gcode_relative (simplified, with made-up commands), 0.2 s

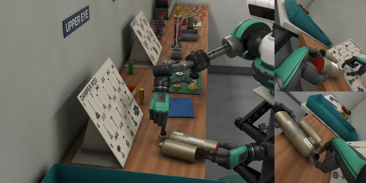R 648 94 64, 0 0 -100, 46 89 0, 14, tips 15 28 124, 15 69 126, 7 45 64, -10 43 56, -22 42 51. L 524 235 25, 70 -71 -3, -71 -70 0, 48, tips 15 -12 125, 24 -76 125, 7 -74 125, -10 -43 56, -22 -42 51. Base. Camera 1161 1252 767, -30 -87 -40, -94 33 0

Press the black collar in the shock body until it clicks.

T1 G91 G1 X-5.0 Y-7.5 Z1.7 A0.0 B0.0 C0.0 S16.0
T1 M100 (thumb) 0.0 -1.0 0.5
T1 M100 (middle) 0.0 0.0 2.2
T1 M100 (ring) 0.1 -1.1 4.2
T1 M100 (little) 0.0 -0.7 2.2
T2 G91 G1 X0.0 Y0.0 Z0.0 A0.0 B0.0 C0.0 S33.7
